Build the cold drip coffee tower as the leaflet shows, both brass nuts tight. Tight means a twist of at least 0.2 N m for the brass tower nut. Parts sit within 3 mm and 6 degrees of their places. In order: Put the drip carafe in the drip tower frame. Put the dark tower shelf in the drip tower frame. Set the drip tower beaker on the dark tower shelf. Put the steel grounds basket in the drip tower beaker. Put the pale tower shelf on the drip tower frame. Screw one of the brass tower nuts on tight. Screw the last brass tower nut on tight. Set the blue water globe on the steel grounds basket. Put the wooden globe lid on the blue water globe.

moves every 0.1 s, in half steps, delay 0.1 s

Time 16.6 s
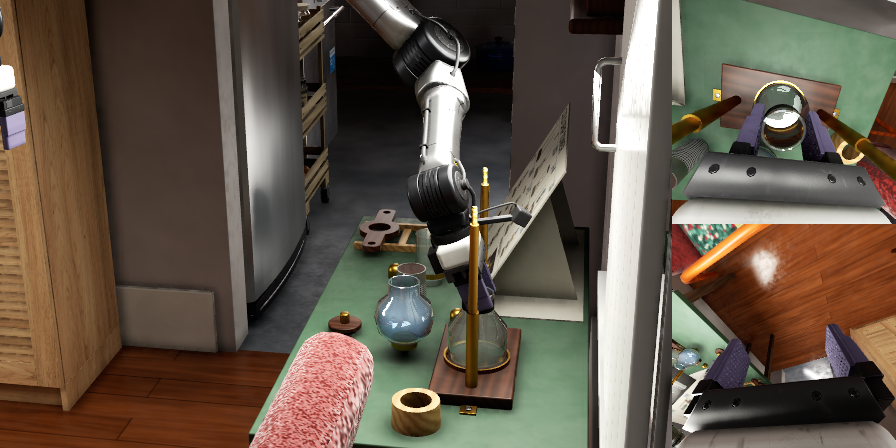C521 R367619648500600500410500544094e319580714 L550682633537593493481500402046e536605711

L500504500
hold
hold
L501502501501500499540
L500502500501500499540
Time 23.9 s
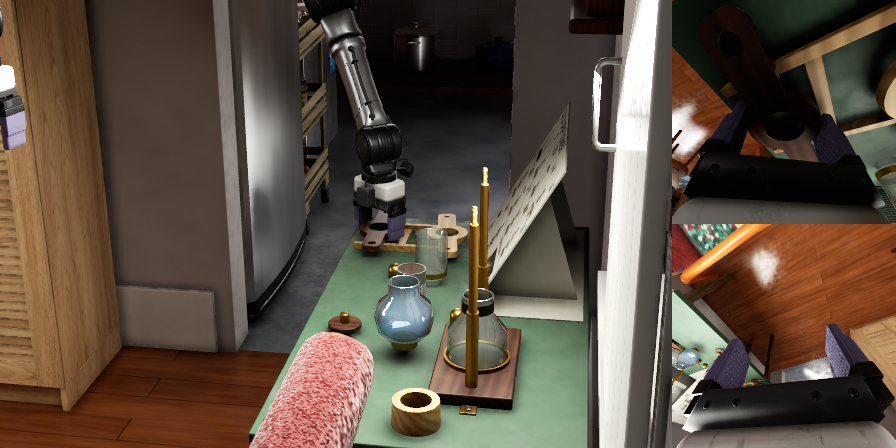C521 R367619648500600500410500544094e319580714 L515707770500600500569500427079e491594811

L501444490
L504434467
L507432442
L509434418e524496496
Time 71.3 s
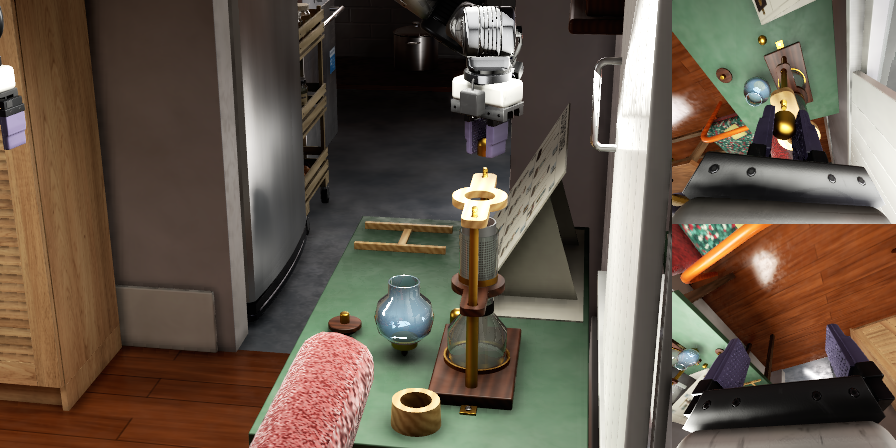C521 R367619648500600500410500544094e319580714 L553631654500600500575500434024e549595735

L500504500
hold
L500500500
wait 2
L500502500
L500506500
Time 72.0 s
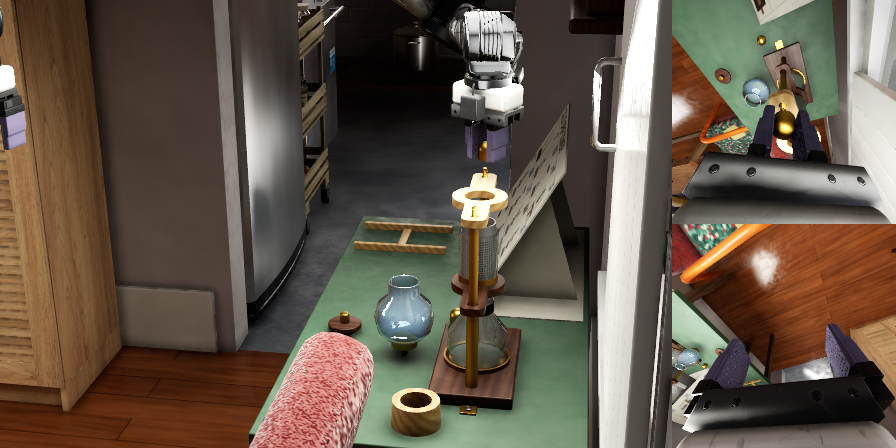C521 R367619648500600500410500544094e319580714 L553632654500600500575500434024e548595735

L497512500501500501500
L497514500500500503500
L497516500
L500518500
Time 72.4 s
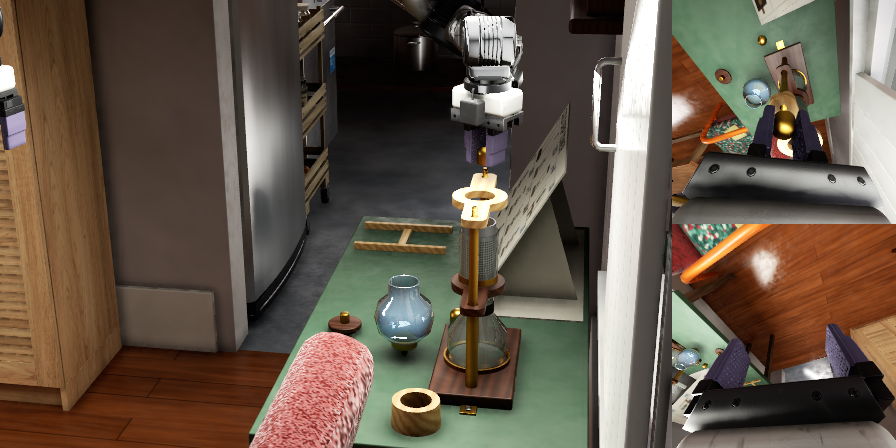C521 R367619648500600500410500544094e319580714 L552634654499600500575501434024e548596735

L500518500
L500514500
L500510500
L500506500
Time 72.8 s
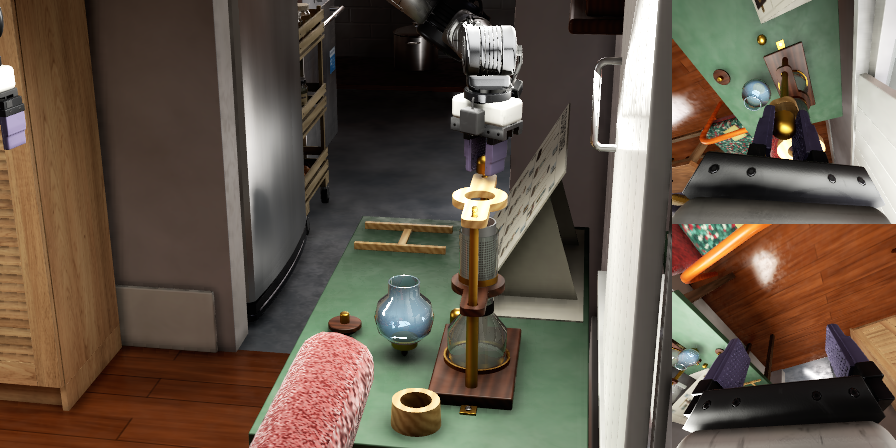C521 R367619648500600500410500544094e319580714 L552637654499600500575501434024e547597735

L500504500
hold
hold
L500502500500546500500e518476502
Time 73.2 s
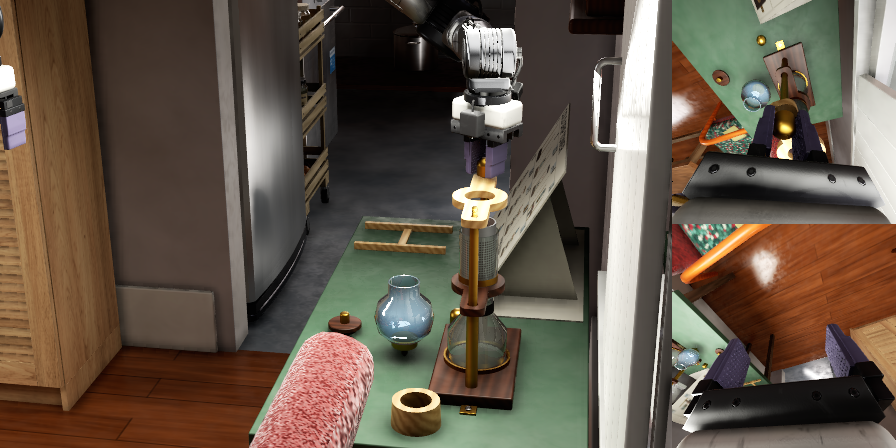C521 R367619648500600500410500544094e319580714 L552638654499600500575501434024e547597736

L500502500500590500500
L500502500500614500500
L500502500500616500500
L500502500500618500500e527450496
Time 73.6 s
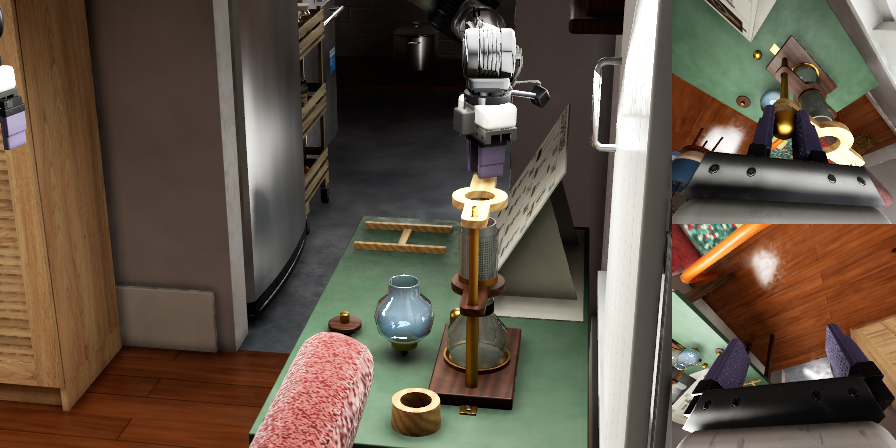C521 R367619648500600500410500544094e319580714 L552638654499600500524501403024e551591736

L500500500500616500500
L500500500500616500500
L501500499500616500500e508484497
L501500499500616500500e503494497
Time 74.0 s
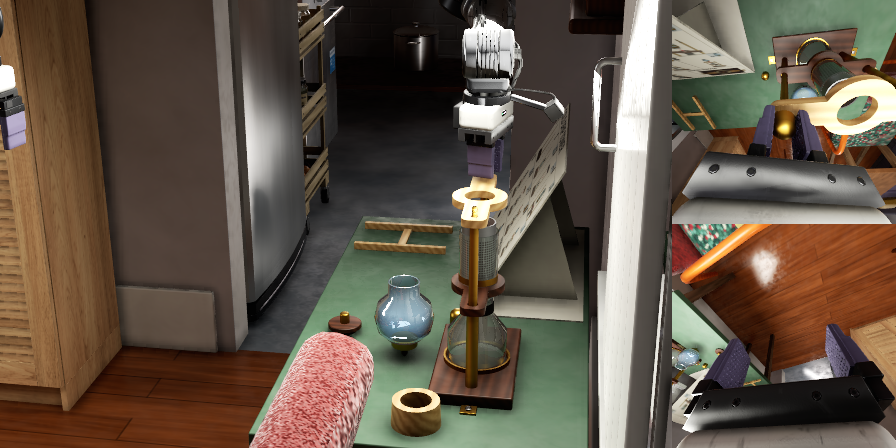C521 R367619648500600500410500544094e319580714 L552638654500600501445501417024e556582735

L501500499499616499500e499502501
L501500499499616499500e496506501
L500500497500616500500e499502501
L500500497500616500500e500502500
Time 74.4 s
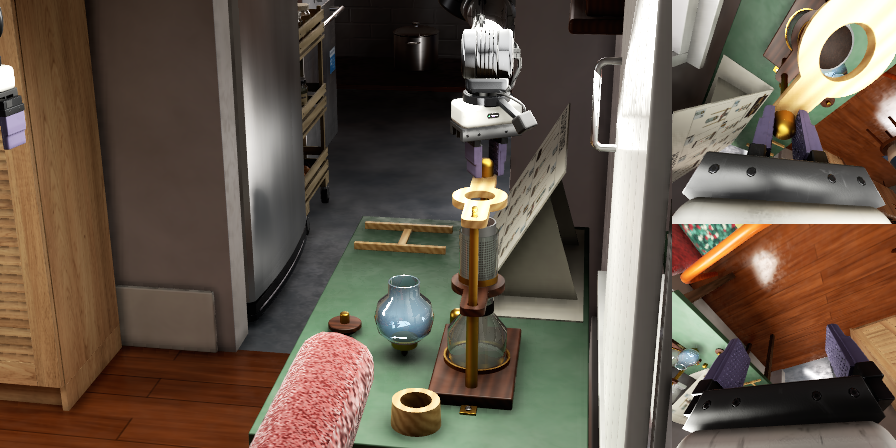C521 R367619648500600500410500544094e319580714 L552638654501600500401501483024e556582735

L500500497500616500500e503496500
L500500497500616500500e500500503
L500500497500616500500e501496501
L499500499500616500500e497506503
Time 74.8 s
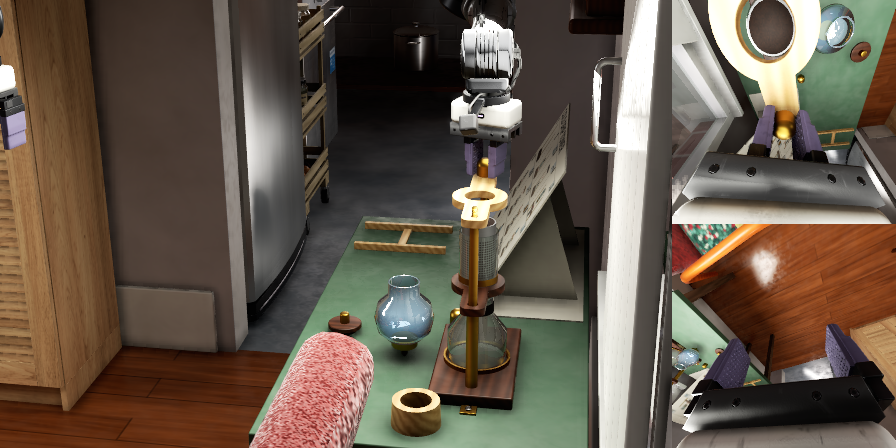C521 R367619648500600500410500544094e319580714 L553638654501600500421501561024e556581735

L499500499500616500500e501498501
L499500499500616500500e499504501
L499500499500616500500e503494500
L499500499500616500500e499502501
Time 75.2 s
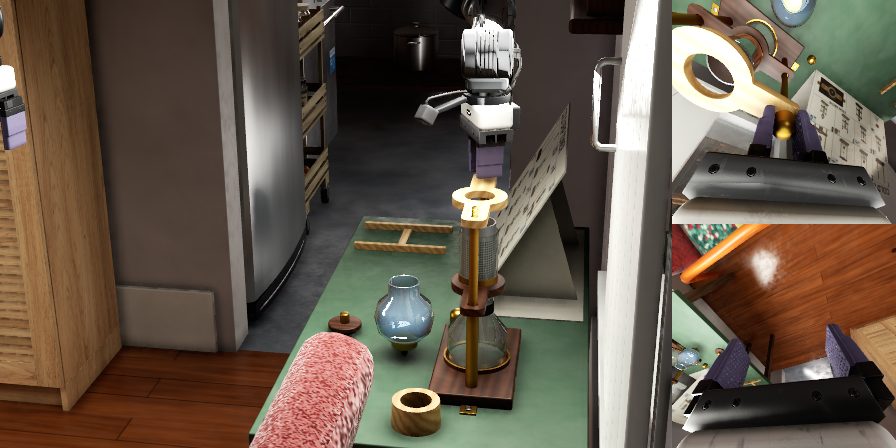C521 R367619648500600500410500544094e319580714 L553638654501600499490501600024e556582735

L499500499500618500500e500500500
L499500499500616500500e497506500
L499500499500616500500
L499500499500616500500
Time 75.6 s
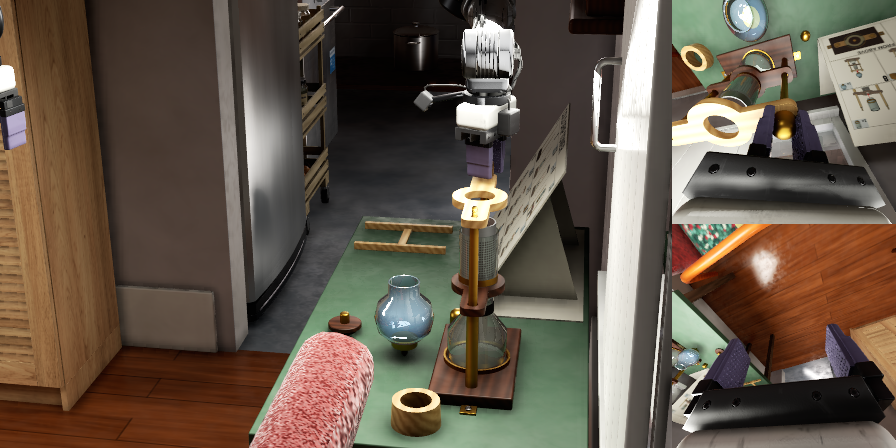C521 R367619648500600500410500544094e319580714 L553638654500600499566501575024e556582736

L499500499500610500500
L500500500500570500500
L500500500500528500500
hold
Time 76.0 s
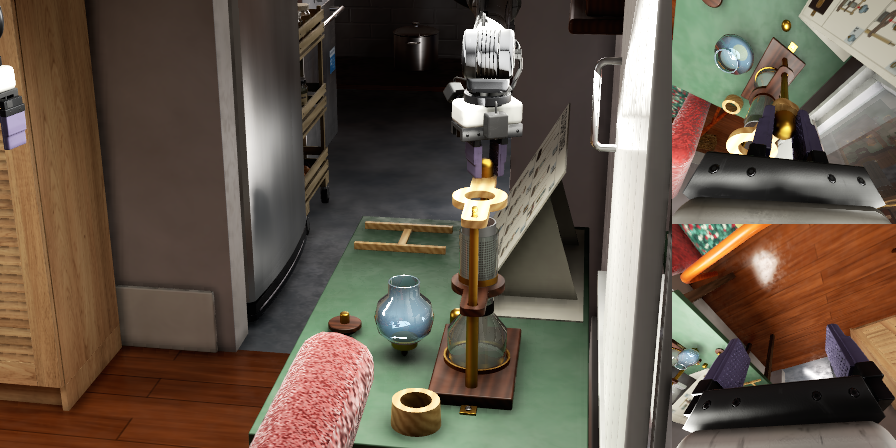C521 R367619648500600500410500544094e319580714 L552638654499600499597501522024e558576734

hold
L499500499500500500511
hold
hold
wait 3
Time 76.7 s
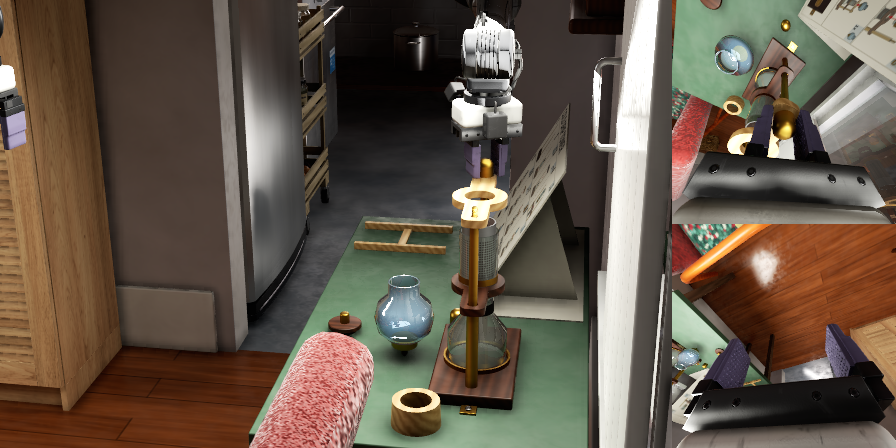C521 R367619648500600500410500544094e319580714 L552638654500600499598501522032e559576734

L501500501500492500500
L501500501500454500500
L500500500500414500500
L500500500500392500500
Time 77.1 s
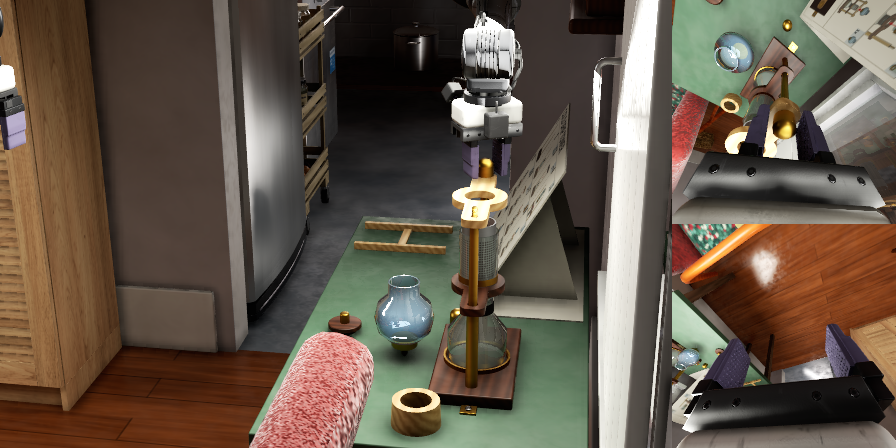C521 R367619648500600500410500544094e319580714 L552638654500600499594501533035e558577735

L500500500500386500500
L500500500500386500500e476548507
L500500500500386500500
L500502500500386500500
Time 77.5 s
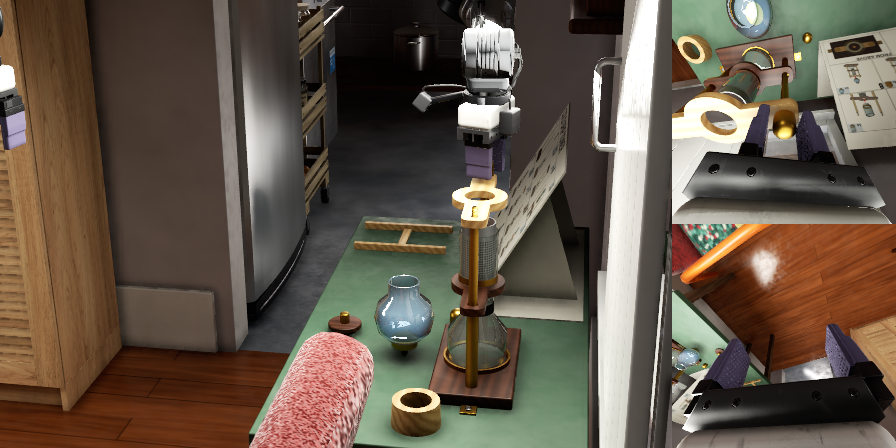C521 R367619648500600500410500544094e319580714 L553638654500600499543501590035e554585736

L500502500500386500500
L500500500500386500500
L500500500500386500500
L500500500500386500500
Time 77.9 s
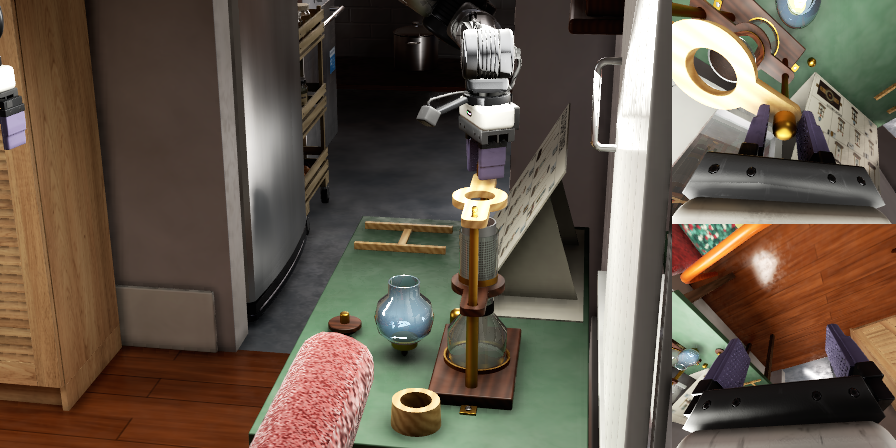C521 R367619648500600500410500544094e319580714 L553638654501600499464501593035e549595736

L500500500500384500500e472538491
L499500501500386500500e483522494
L500500500500386500500e493508496
L500500500500386500500e501498499
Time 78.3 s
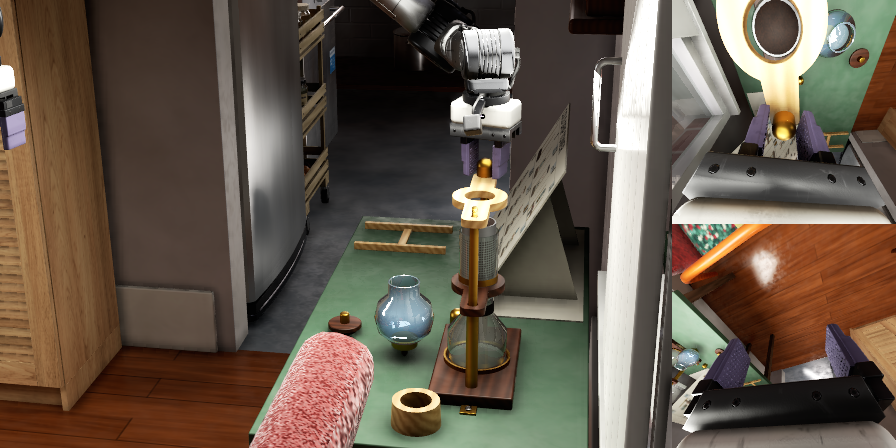C521 R367619648500600500410500544094e319580714 L552638654501600500408501538035e543602735

L500500500500386500500e504496499
L500500500500386500500e508492500
L500500500500386500500e504494499
L500500500500386500500e501498499
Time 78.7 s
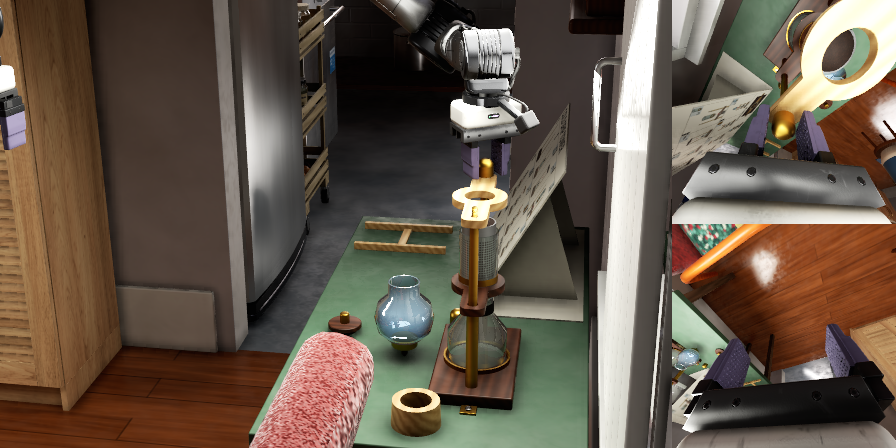C521 R367619648500600500410500544094e319580714 L552638654501600501409501459035e544602735

L500500500500386500500e500498500
L500500500500386500500e503498500
L500500500500386500500e496506499
L500500500499384501500e494506500
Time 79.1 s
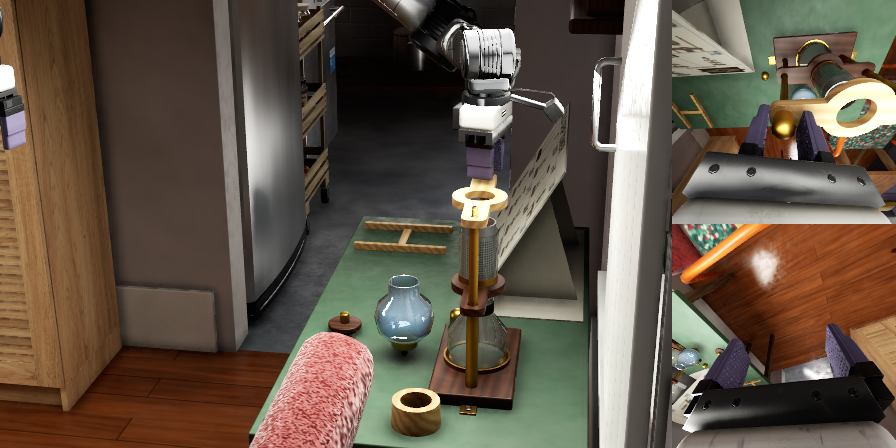C521 R367619648500600500410500544094e319580714 L552638654500600501466501406035e544601734

L500500500499384501500e496502501
L500500500500386500500e499502501
L500500500500386500500e497504500
L500500500500386500500
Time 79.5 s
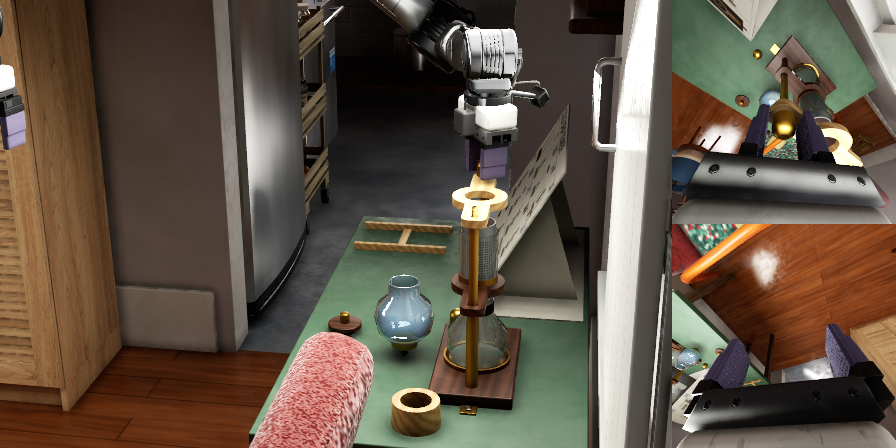C521 R367619648500600500410500544094e319580714 L552638654499600501545501411035e543602735

L500500500500394500500e469534491
L497502500500430500500
hold
hold
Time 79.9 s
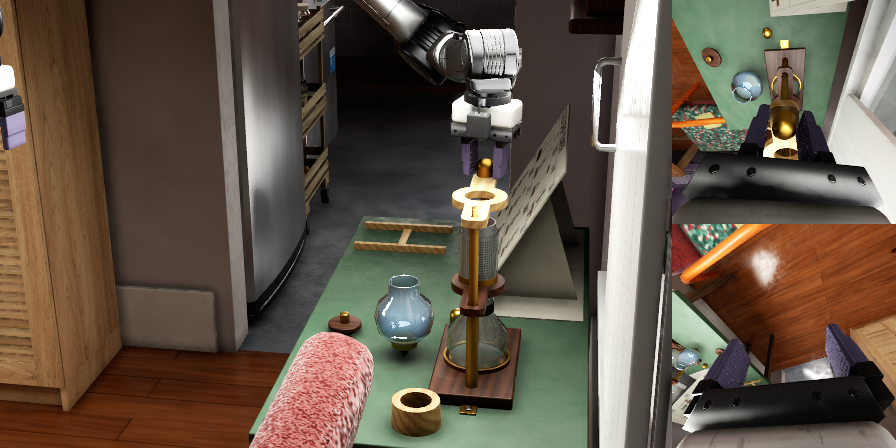C521 R366619648500600500410500544094e319580714 L552638654499600500592501461035e539607733

hold
L500500500500500500465
hold
hold
hold
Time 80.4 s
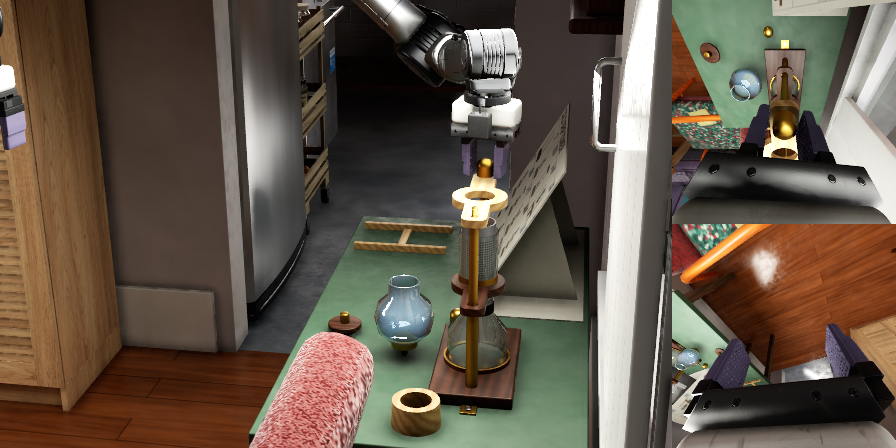C521 R367619648500600500410500544094e319580714 L552638654499600500593501463035e538607733

hold
hold
L500500500500508500500
L500500500500544500500
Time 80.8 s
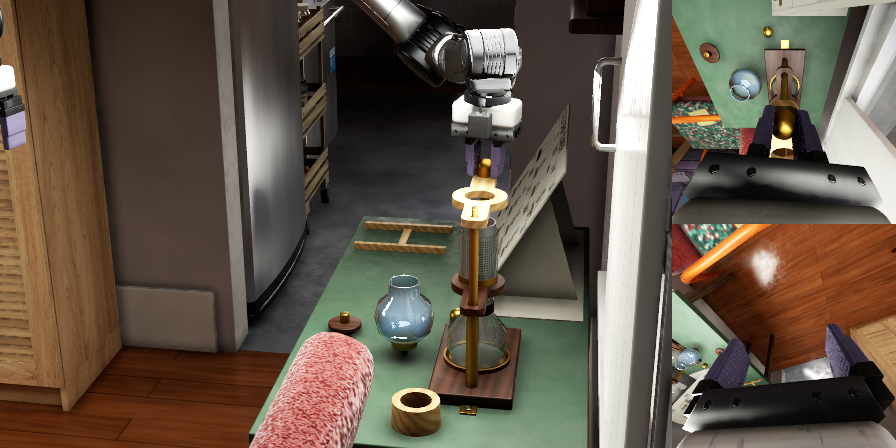C521 R367619648500600500410500544094e319580714 L552638654499600500593501463025e538607733

L500500500500584500500
L500500500500608500500e544450510
L500500500500612500500
L500500500500612500500
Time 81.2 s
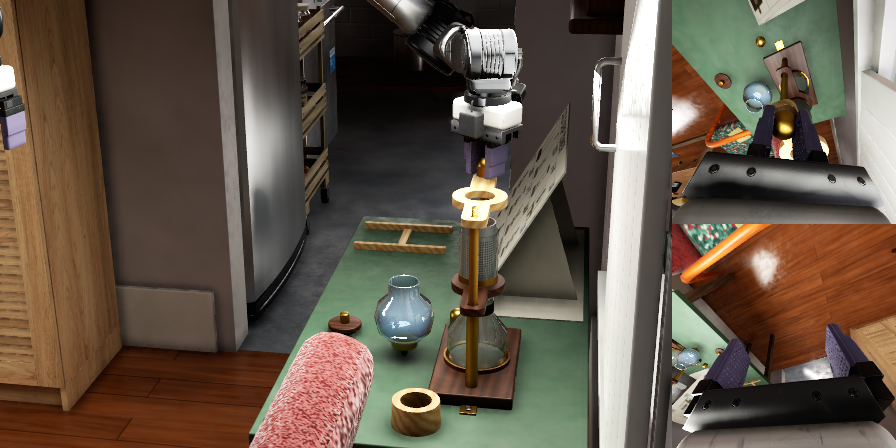C521 R367619648500600500410500544094e319580714 L552638654499600500564501423025e544601735

L500500500500612500500
L500500500500612500500
L500498500500612500500e530448499
L500498500500612500500
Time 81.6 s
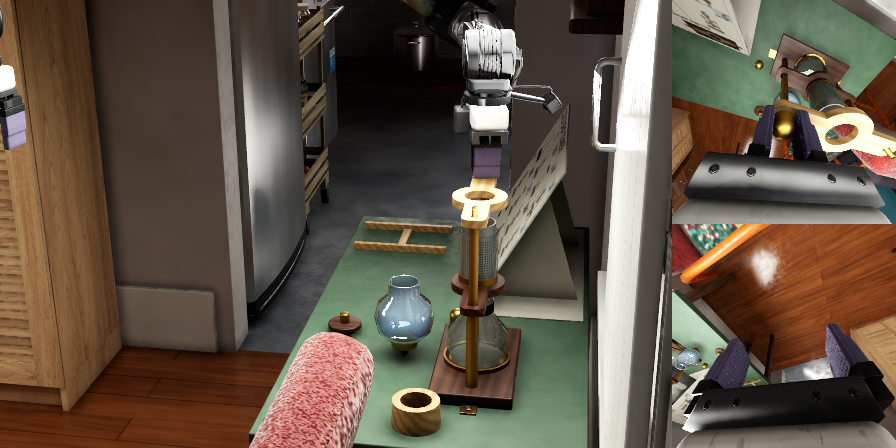C521 R367619648500600500410500544094e319580714 L552638654499600501490501401025e551592736

L500498500500612500500
L501498499500612500500
L501498499500612500500e510482499
L501498499500612500500
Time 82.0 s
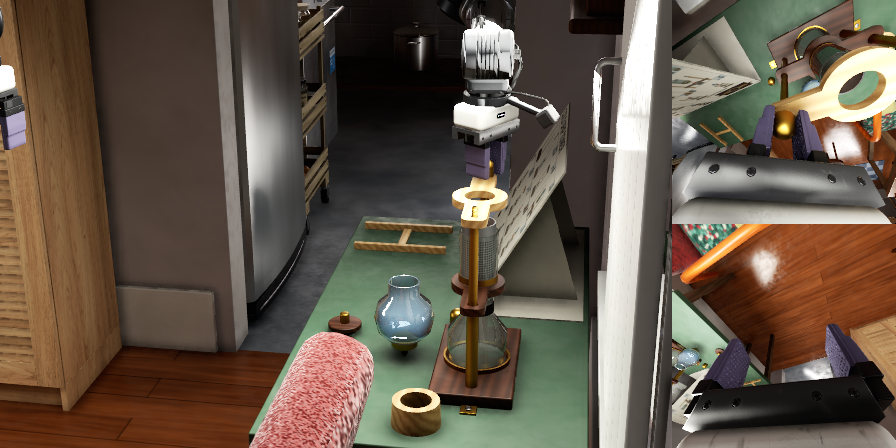C521 R367619648500600500410500544094e319580714 L552638654500600501422501438025e556583735

L500498497500612500500e499502501
L500498497500612500500
L500498497500612500500e497506503
L501498499500614500500
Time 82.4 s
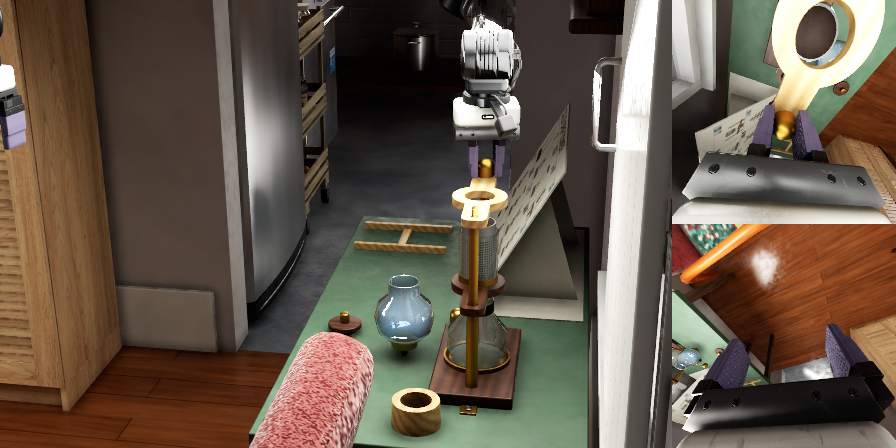C521 R367619648500600500410500544094e319580714 L553638654501600501401501512025e556581735

L499498499500612500500e497506503
L499498499500612500500e497506503
L499498499500612500500e496512504
L499498499500612500500e501498501
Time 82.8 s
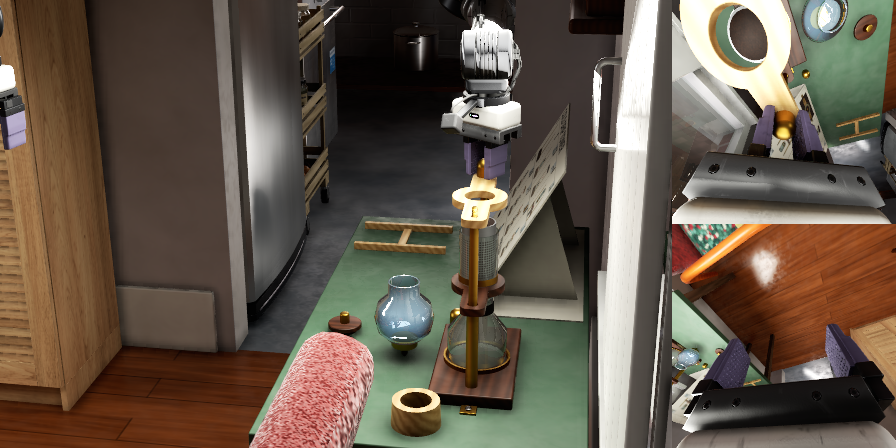C521 R367619648500600500410500544094e319580714 L553638654501600500439501579025e556582735

L499498499500612500500e499502501
L499498499500612500500e501496501
L499498499500612500500e500502500
L499498499500612500500e501496499
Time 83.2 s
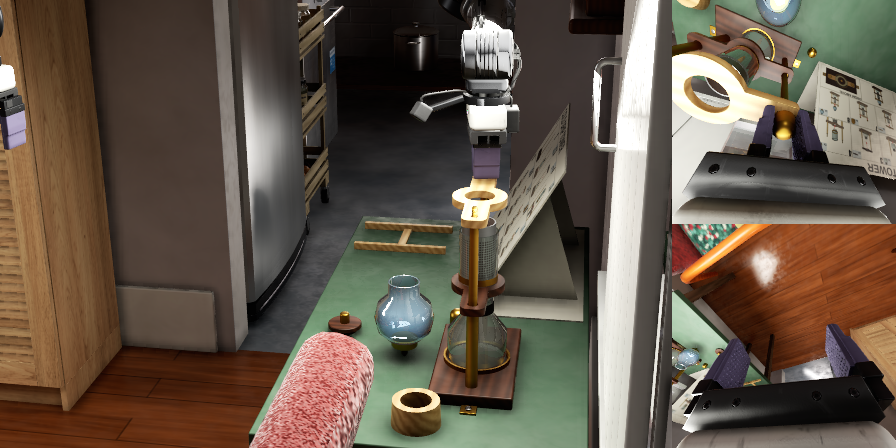C521 R367619648500600500410500544094e319580714 L553638654501600499514501599025e556582736

L499498499500614500500e499502499
L499498499500614500500
L499498499500606500500
L500498500500568500500
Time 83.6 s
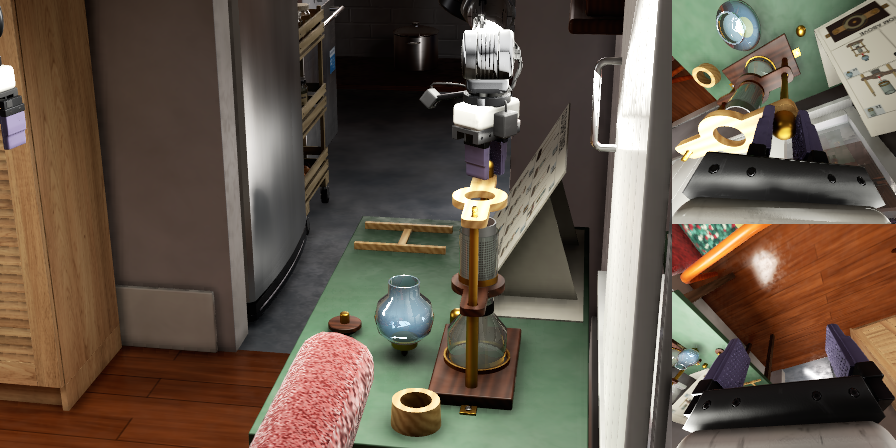C521 R367619648500600500410500544094e319580714 L553638654500600499581501559025e556581736

hold
hold
hold
hold
hold
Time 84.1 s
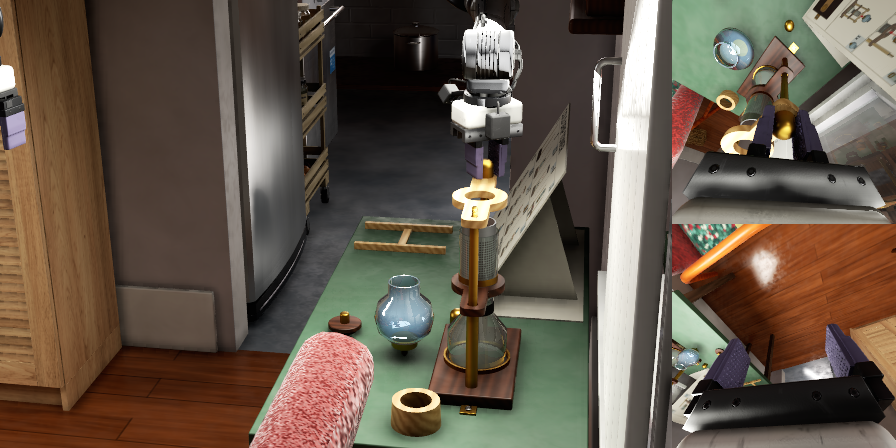C521 R367619648500600500410500544094e319580714 L552639654500600499594501533025e558578735

L499496499
hold
hold
L499496499500500500510
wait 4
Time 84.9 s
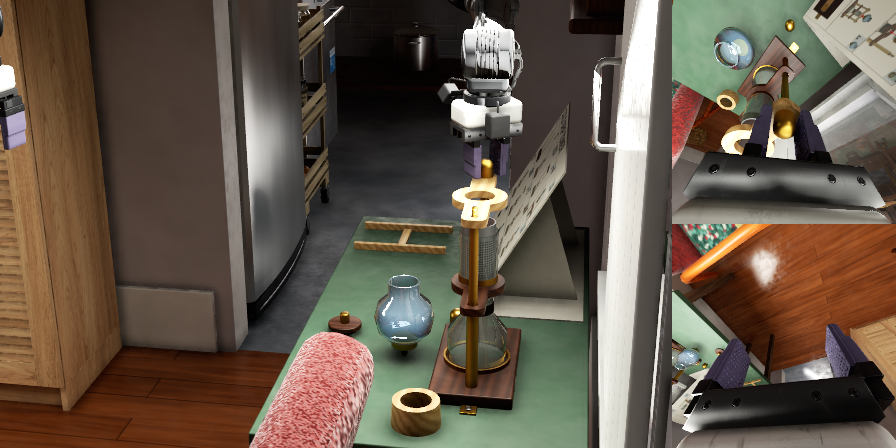C521 R367619648500600500410500544094e319580714 L552638654500600499594501533034e558578735

hold
L501500501501478501500
L500500500501434501500
L500500500500400500500
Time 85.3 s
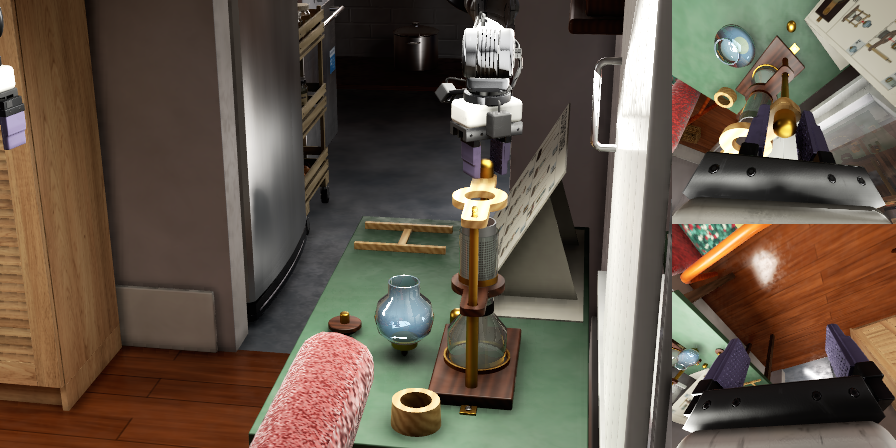C521 R367619648500600500410500544094e319580714 L552638654499600499590501543035e558578735

L500500500500388500500
L500500500500388500500e477546506
L500500500500388500500
L500502500501388499500
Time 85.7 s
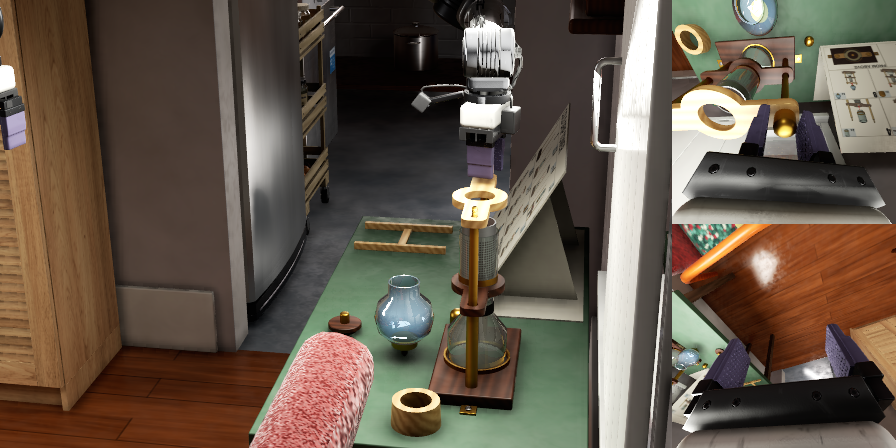C521 R367619648500600500410500544094e319580714 L552638654500600499534501594035e554586736

L500500500501388499500
L500500500500388500500
L500500500500388500500e463552494
L500502500500388500500
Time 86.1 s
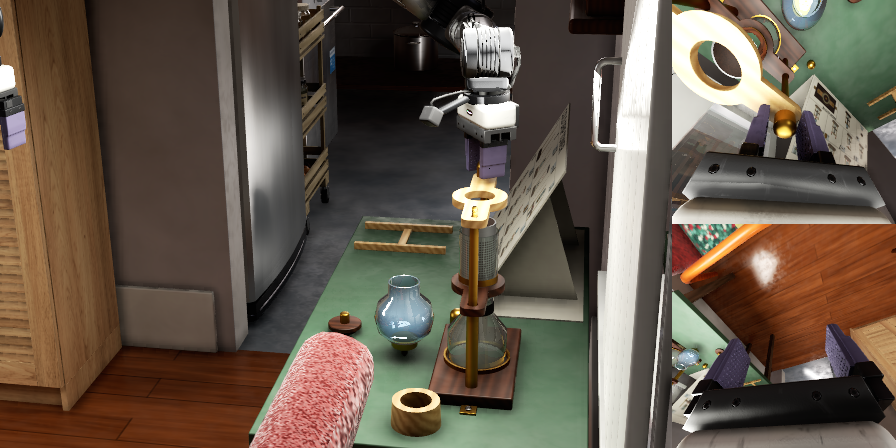C521 R367619648500600500410500544094e319580714 L552638654501600499457501590035e549595736

L500500500500388500500e477528494
L500500500500388500500e499502499
L501498501500388500500e504494499
L500500500500388500500e500500497
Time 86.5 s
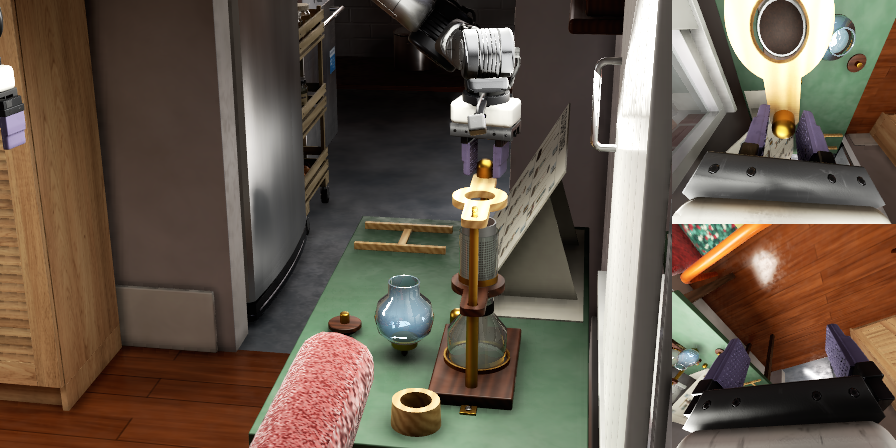C521 R367619648500600500410500544094e319580714 L552638654501600500405501532035e544601735

L500500500500388500500e500500497
L500502500500388500500e504496499
L500500500500388500500e503496500
L500500500500388500500e499500499
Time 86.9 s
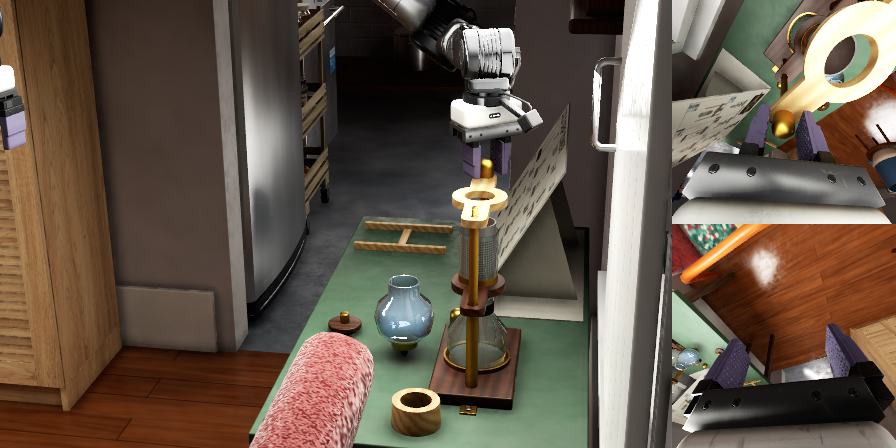C521 R367619648500600500410500544094e319580714 L552638654501600501411501455035e544601735

L499500501500388500500e500500500
L500500500500388500500e504496501
L500500500500388500500e497504500
L500500500500388500500e494506500
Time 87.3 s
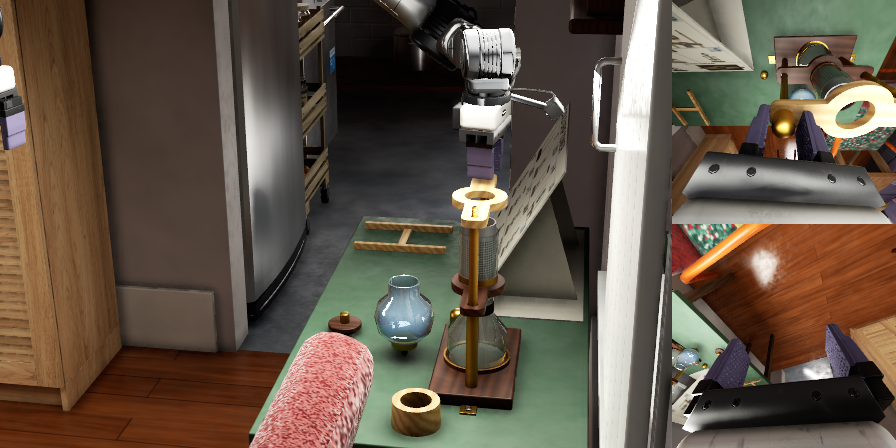C521 R367619648500600500410500544094e319580714 L552638654500600501470501405035e544601735

L499500499499388501500e499502501
L500500500500388500500e501498501
L503498500500388500500e497504500
L500500500500388500500
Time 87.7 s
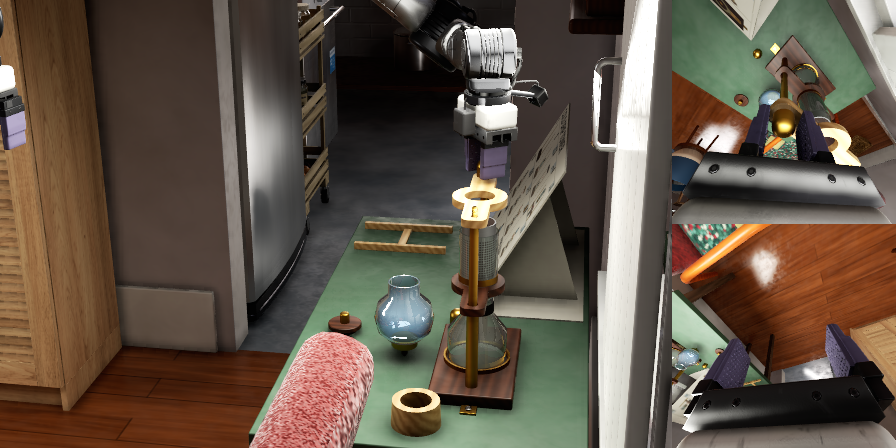C521 R367619648500600500410500544094e319580714 L552638654499600501547501412035e544601735

L500500500500388500500e465540490
L497502500500412500500
L500500500500454500500
L500500500
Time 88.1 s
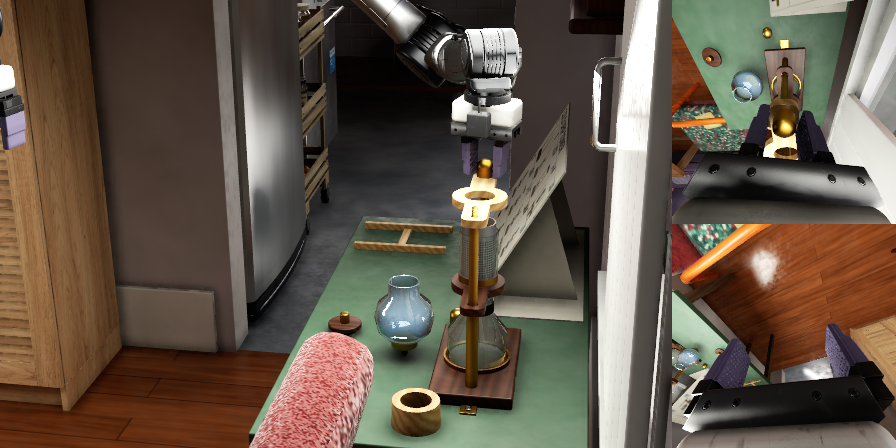C521 R367619648500600500410500544094e319580714 L552638654499600500592501461035e538607733

hold
hold
L500500500500500500500
L500500500500500500465
hold
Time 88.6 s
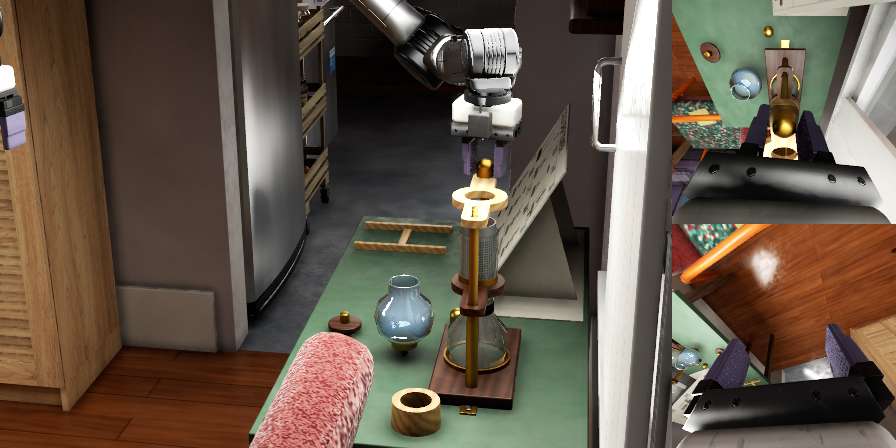C521 R367619648500600500410500544094e319580714 L552638654499600500593501463035e538608733

hold
hold
hold
hold
